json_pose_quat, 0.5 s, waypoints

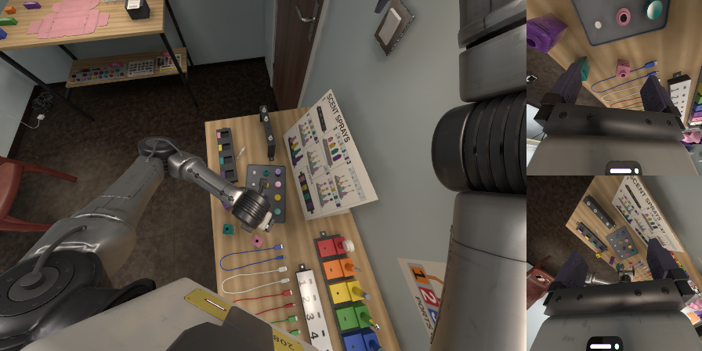R 641 44 591, 22 10 -97, 0 -99 -10, 94. L 270 79 151, 0 0 -100, -6 -100 0, 94. Base. Head 24 69. Camera 211 23 750, 33 15 -93, 40 -91 0
{"right": {"position": [0.641, 0.044, 0.591], "rotation": [0.050, -0.993, 0.006, -0.110], "gripper": 0.094}, "left": {"position": [0.270, 0.079, 0.151], "rotation": [0.000, 1.000, -0.029, -0.001], "gripper": 0.094}, "base": [0.000, 0.000, 0.000], "head": [0.415, 1.201]}

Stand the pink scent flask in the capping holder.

{"right": {"position": [0.640, 0.044, 0.591]}, "left": {"position": [0.210, 0.048, 0.082], "rotation": [0.000, 0.999, -0.043, -0.002], "gripper": 0.050}}
